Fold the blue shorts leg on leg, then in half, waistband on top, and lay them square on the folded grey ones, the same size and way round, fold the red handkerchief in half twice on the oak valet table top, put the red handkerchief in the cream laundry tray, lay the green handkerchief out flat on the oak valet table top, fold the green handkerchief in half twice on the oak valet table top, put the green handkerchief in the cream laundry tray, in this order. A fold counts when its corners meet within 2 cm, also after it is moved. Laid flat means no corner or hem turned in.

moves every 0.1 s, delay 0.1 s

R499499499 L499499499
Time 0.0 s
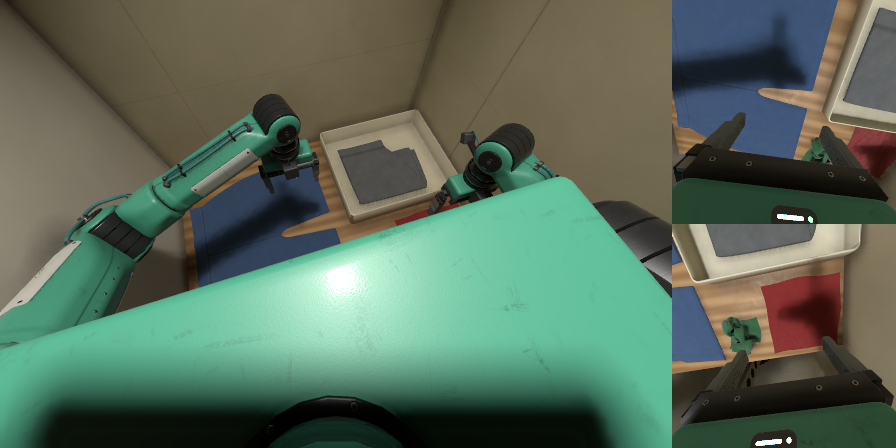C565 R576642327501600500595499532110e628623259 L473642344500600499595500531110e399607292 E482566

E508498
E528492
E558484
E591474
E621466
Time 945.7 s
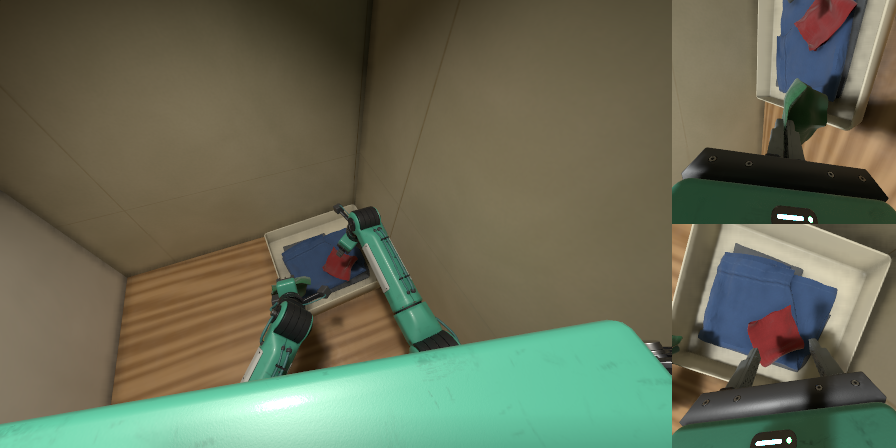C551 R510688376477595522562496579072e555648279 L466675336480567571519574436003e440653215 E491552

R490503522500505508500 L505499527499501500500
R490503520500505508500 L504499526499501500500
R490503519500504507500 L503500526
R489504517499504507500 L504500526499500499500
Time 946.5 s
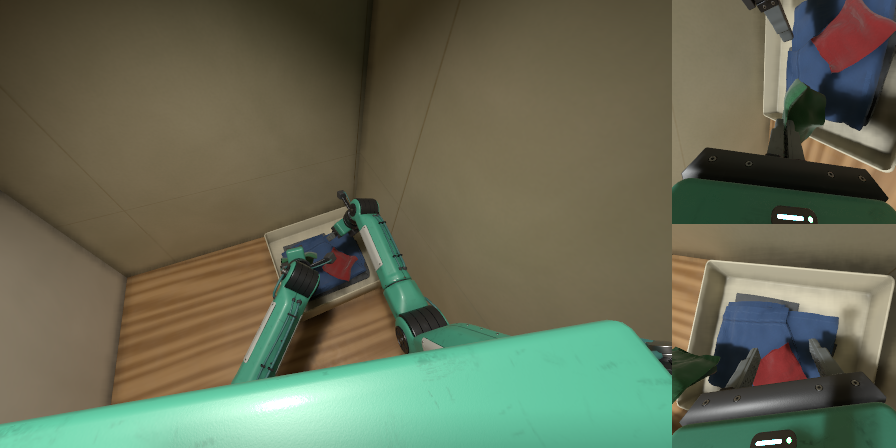C551 R502692392461589524570512571072e548642289 L470676357481569569519572433003e445653235 E491552

R488505514499504506500 L501501526
R488505515500504507500 L500502526499499499500
R488505514500504507500 L498503526
R488504514500504507500 L496503526499499499500
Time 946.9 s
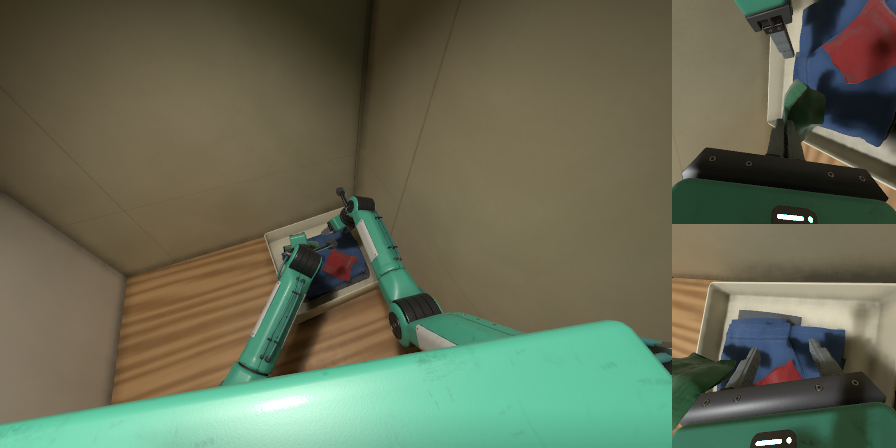C551 R497695398454585526572519566072e545639295 L470677369480571568520570432003e447651246 E491552

R489503513499504506500 L494503526
R490502513499504506500 L493505525
R491501512500503505500 L493508523
R493501509500502504500 L492511521
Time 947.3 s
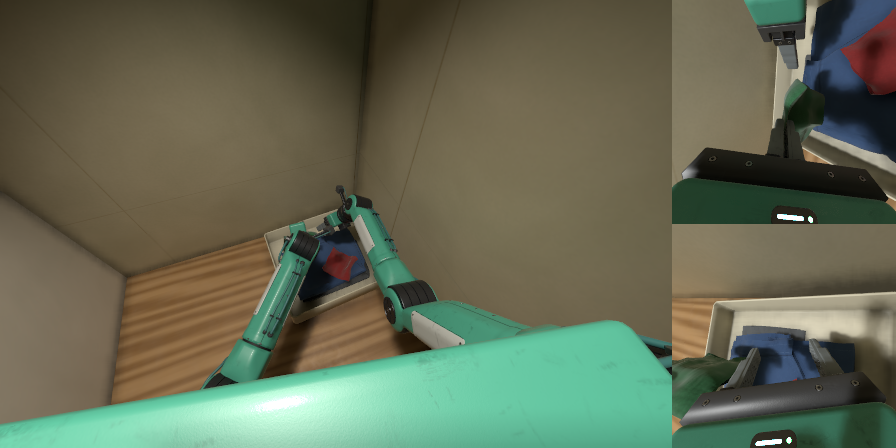C551 R492697405448581527574527562072e542634301 L468679380480572567521569431003e447649256 E491552

R494500507500502504500 L493512519
R495500506500502503500 L494511515
R496499504500502502500 L496508511
R497499502500501502500 L497507507
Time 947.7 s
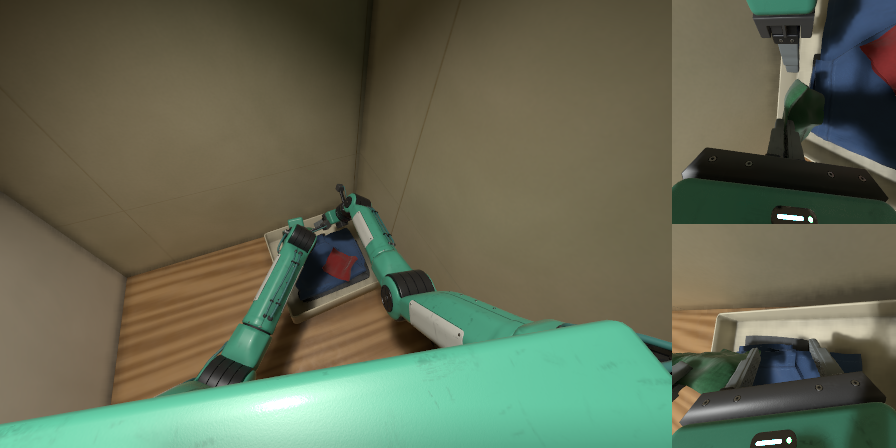C551 R489698408444578529574531559072e541630305 L465684389480572567521570431003e446646263 E491552

L498503504
hold
hold
hold
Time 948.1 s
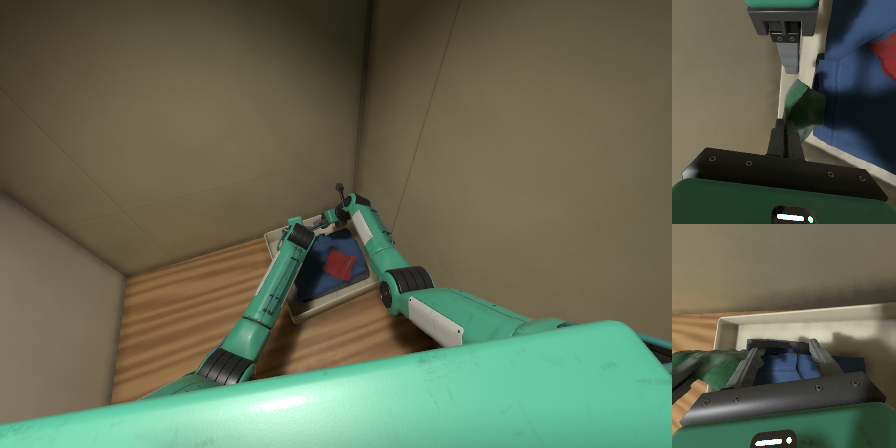C551 R488698409443577529574533559072e540629306 L464687391481572567521570431003e446645266 E491552

hold
hold
R501498499
hold
hold
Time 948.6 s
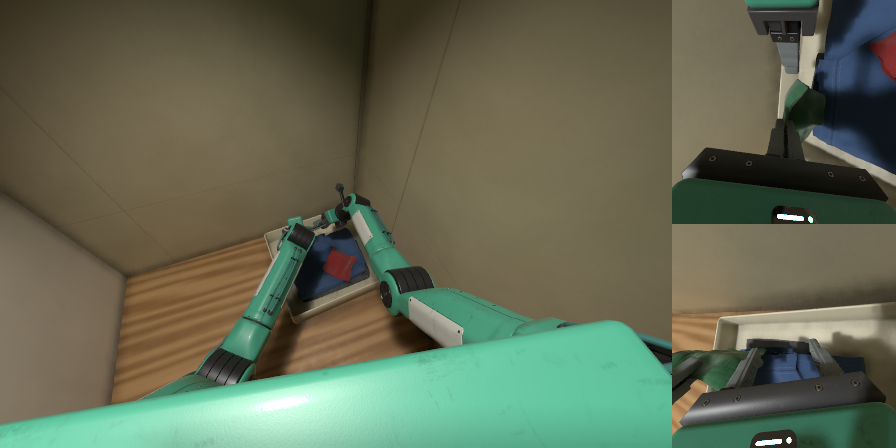C551 R488698409443577529574533559072e540629306 L464687391480572567521570431003e446645266 E491552

hold
L500501498
L500504497
L501508496
L501509495500500501500
